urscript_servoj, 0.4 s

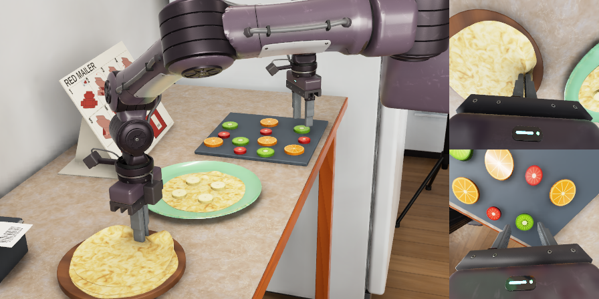R joints 94 74 -120 104 -65 -5 75, 399 -388 48, 0 0 -100, 69 -73 0, 57. L joints 92 37 -122 80 -60 6 133, 532 247 31, 0 0 -100, -3 -100 0, 3. Torso joints 818. Base. Camera -18 1105 644, 36 -84 -41, -92 -38 -3
servoj([1.6441, 1.2957, -2.0870, 1.8208, -1.1324, -0.0854, 1.3152]) # right
rq_move(123) # right
servoj([1.5990, 0.6388, -2.1211, 1.3945, -1.0443, 0.1063, 2.3210]) # left
rq_move(249) # left
set_torso([0.818])
set_base([0.000, 0.000, 0.0000])

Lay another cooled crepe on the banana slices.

servoj([1.6429, 1.2916, -2.0855, 1.8214, -1.1328, -0.0857, 1.3196]) # right
servoj([1.6102, 0.6440, -2.1150, 1.4070, -1.0578, 0.1098, 2.3252]) # left
rq_move(252) # left
set_base([0.000, 0.000, 0.0003])
